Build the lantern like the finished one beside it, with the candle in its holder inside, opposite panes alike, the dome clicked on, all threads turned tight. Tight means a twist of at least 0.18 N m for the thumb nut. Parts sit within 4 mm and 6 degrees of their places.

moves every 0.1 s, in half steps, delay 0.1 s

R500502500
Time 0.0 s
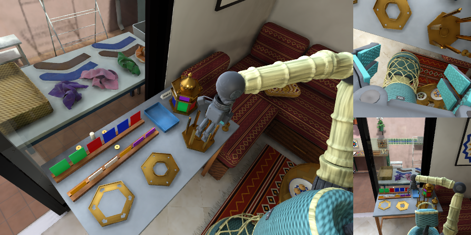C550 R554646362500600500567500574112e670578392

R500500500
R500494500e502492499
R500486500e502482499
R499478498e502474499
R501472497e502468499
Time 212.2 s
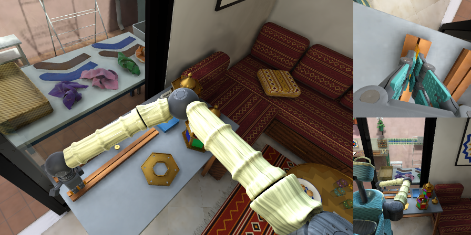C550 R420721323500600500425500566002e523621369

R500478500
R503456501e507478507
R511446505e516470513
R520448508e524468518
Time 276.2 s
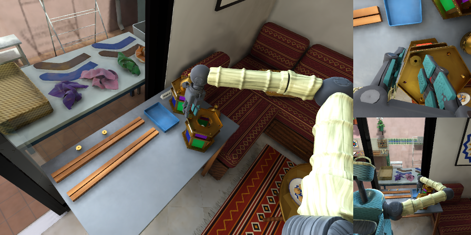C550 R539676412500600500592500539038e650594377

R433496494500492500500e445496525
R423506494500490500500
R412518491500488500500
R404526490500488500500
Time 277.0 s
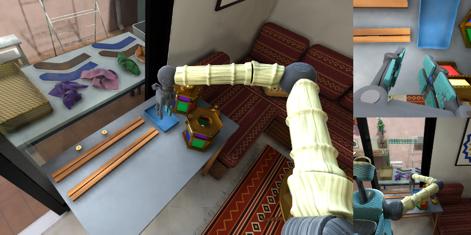C550 R502684409500600500584500555038e613593388

R402538491501488502500e402520513
R402538491501486502500e402520508
R405538491503486501500e401522504
R405538491503488501500e401524499
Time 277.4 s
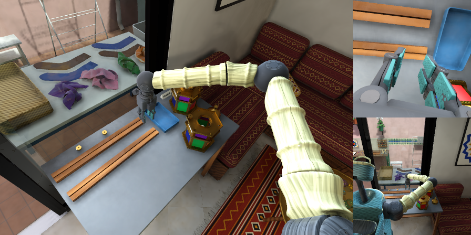C550 R480692407500600500578500563038e590598390

R405538491501488502500e403526495
R404538490501488502500e402530491
R403536493501486502500e402530486
R405538491501486502500e403532481
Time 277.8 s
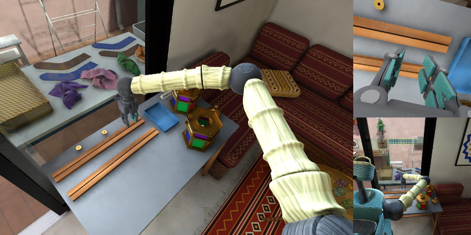C550 R459701405501600500572500570038e568604388

R408536492501488502500e408530478
R413536493501490502500e413532474
R425528495501490502500e423530475
R439524495503490501500e436524476
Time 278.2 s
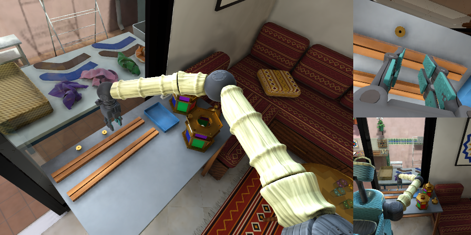C550 R439709403500600499565500576038e548611382

R452522496503494501500e452524479
R463516498501496502500
R477520498
R490520499501498502500
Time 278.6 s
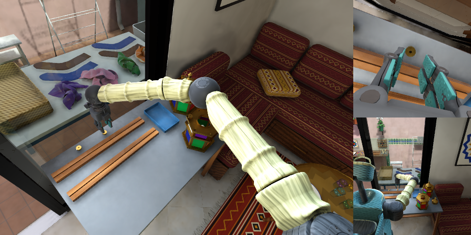C550 R429713402501600500562500579038e540615379

R497516499
hold
hold
hold
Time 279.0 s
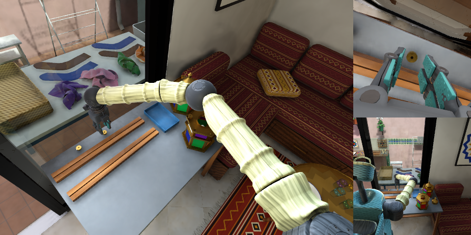C550 R428716402500600500561500579038e538617378

hold
hold
hold
R501500502
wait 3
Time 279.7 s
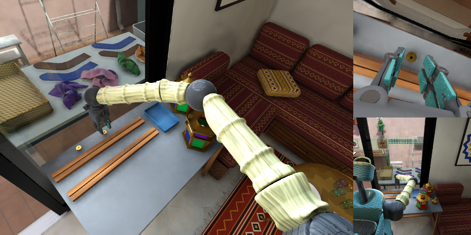C550 R428716402500600500561500579038e539617378

R499518498
R499536498
R499542498
R500536500e494528494
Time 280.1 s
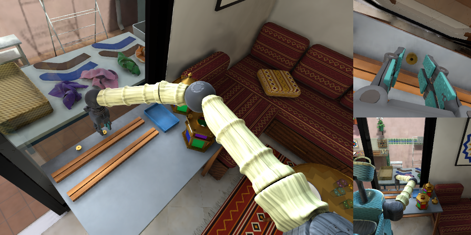C550 R428720402500600500561500579038e538619377

R502522499
hold
hold
R499498498500500500481
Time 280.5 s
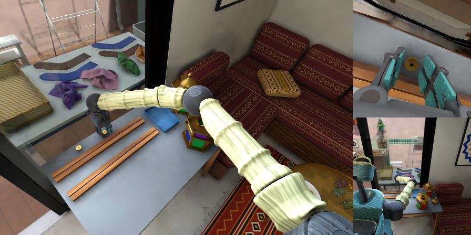C550 R428725402500600500561500579038e537623376

hold
hold
hold
hold
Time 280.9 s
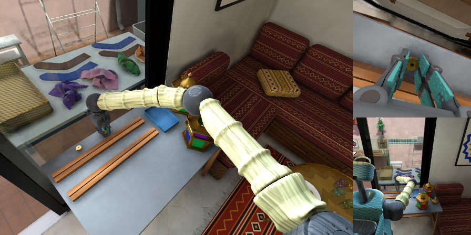C550 R428725402500600500561500579021e537623376

hold
R500482500
R502464499
R507462500500498500500
R516474502500494500500
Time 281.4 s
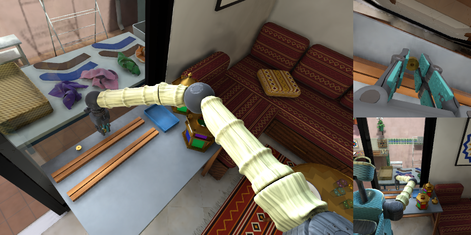C550 R428720402500600500561500580021e538620377

R528480503500488500500
R542478505499484498500e545486520
R558474507499480498500
R569470509500476500500
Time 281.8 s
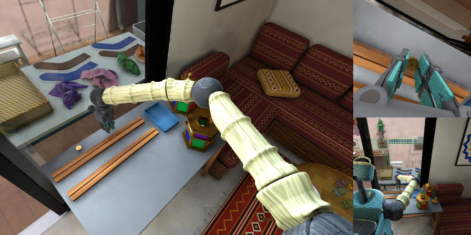C550 R438715403500600500550500586021e548614382

R580464511500470500500e587472529
R593462512497466499500
R598460514497466499500
R598458514500464500500e602468519
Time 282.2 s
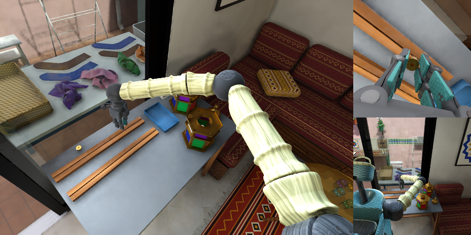C550 R457707406499600500528500596021e569607388

R597460512499464498500e603476513
R598458514499464498500e602476509
R600460512499464498500e602478504
R598458514499464498500
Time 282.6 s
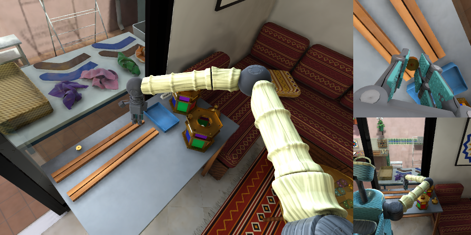C550 R479698409499600501500499600021e592602390

R598460514499464498500
R598458514499464498500e600484491
R598458514499464498500e599486486
R598458514499464498500e599486482
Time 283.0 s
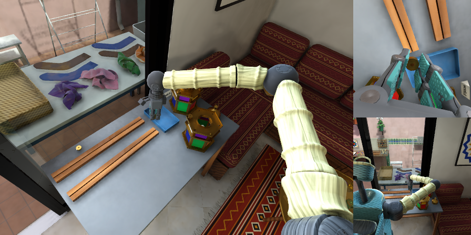C550 R501689412499600501473499596021e615597388

R598460514499464498500e596494479
R598462514499464498500
R601466514499464498500
R603470513499464498500
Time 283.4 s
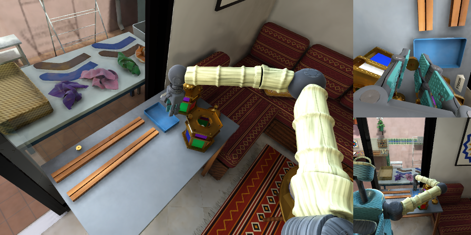C550 R523681415500600500448500585021e636596383

R604478515499464498500
R604484515500464500500e589512460
R604488515500464500500e591522456
R604492512499464498500
